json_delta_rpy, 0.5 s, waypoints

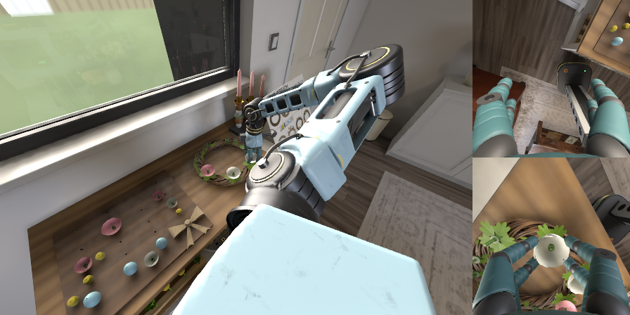R 217 -563 83, 0 0 -100, -52 85 0, 36, tips 19 -26 131, 19 26 131, -19 26 131, -19 -27 130. L 345 306 283, 0 0 -100, 0 -100 0, 112, tips 19 66 131, 19 -66 131, -19 -66 131, -19 66 131. Base. Head -67 45. Camera 83 -75 581, 28 -65 -71, -92 -39 0

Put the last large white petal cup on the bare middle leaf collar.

{"right": {"position": {"x": -0.2, "y": -0.1, "z": -13.8}, "grip": 0.19, "thumb": {"thumb_x": 0.0, "thumb_y": 1.0, "thumb_z": 0.0}, "index": {"index_x": 0.0, "index_y": -3.5, "index_z": -0.5}, "middle": {"middle_x": 0.0, "middle_y": -2.9, "middle_z": -0.5}, "ring": {"ring_x": 0.0, "ring_y": 2.5, "ring_z": -0.5}}, "left": {"position": {"x": 0.1, "y": 0.5, "z": -0.1}, "rotation": {"roll": 0.0, "pitch": -0.1, "yaw": 0.0}}, "base": {"forward": 0.0, "left": -0.1, "turn_left": 0.0}}
